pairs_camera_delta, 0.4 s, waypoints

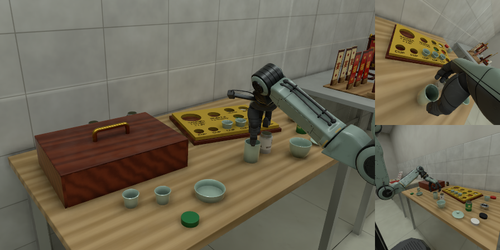R 224 33 1100, -2 91 42, 24 -40 88, 72, tips 19 11 149, 31 102 150, 9 102 149, -13 48 80. Base. Camera 555, 3 -92 -40

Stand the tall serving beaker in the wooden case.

position x=-2 y=+10 z=+3 rotation rx=-0.1 ry=-0.1 rz=+0.1 grip=-4 thumb thumb_x=+0 thumb_y=+4 thumb_z=+0 index index_x=+0 index_y=-3 index_z=+0 middle middle_x=+0 middle_y=-4 middle_z=+0 ring ring_x=+0 ring_y=+0 ring_z=-1 | base forward=+0 left=+0 turn_left=+0.0
